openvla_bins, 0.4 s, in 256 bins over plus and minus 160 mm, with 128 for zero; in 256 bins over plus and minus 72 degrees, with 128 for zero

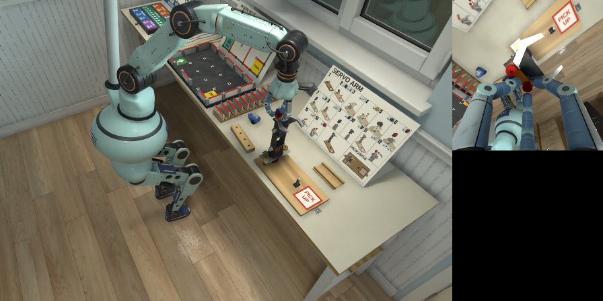R 183 -127 1061, -2 66 75, -62 58 -53, 24, tips 0 -20 147, 17 10 147, -18 10 147. Base. Camera 1734, 2 -66 -75

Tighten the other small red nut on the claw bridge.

129 128 128 128 128 128 22 128 133 128 124 125 128 132 126 128 128 128 128
